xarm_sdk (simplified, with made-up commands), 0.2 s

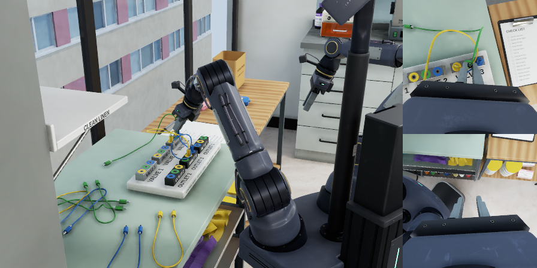R 332 -239 211, 26 26 -93, 71 -71 0, 30. L 651 100 105, 50 16 -85, 30 -95 0, 11. Base. Camera -731 967 788, 75 -53 -40, -58 -82 -1
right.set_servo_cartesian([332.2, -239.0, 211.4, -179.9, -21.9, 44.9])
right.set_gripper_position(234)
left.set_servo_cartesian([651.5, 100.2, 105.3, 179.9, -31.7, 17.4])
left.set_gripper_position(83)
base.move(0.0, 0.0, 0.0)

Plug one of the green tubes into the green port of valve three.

right.set_servo_cartesian([332.0, -239.1, 211.4, -180.0, -21.9, 44.9])
left.set_servo_cartesian([640.5, 101.6, 106.5, 179.9, -31.6, 17.4])
left.set_gripper_position(0)
